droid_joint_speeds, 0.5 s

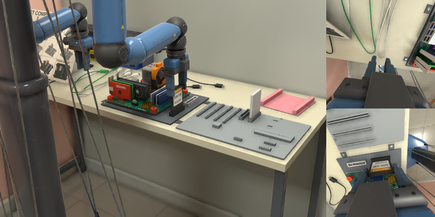R joints 1 -11 107 0 -96 88, 368 -219 922, 1 0 -100, -100 -2 -1, 69. L joints 2 -14 112 0 -98 -2, 348 225 935, 0 0 -100, 0 -100 0, 26. Torso joints 845. Base. Camera -798 -1001 1489, 74 53 -42, 58 -82 -3

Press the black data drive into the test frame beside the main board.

[0.00, 0.01, 0.04, 0.00, -0.06, 0.00, 0.37, 0.00, 0.00, 0.01, 0.00, 0.00, 0.00, 0.72, -0.001, -0.001, 0.000, -0.002]
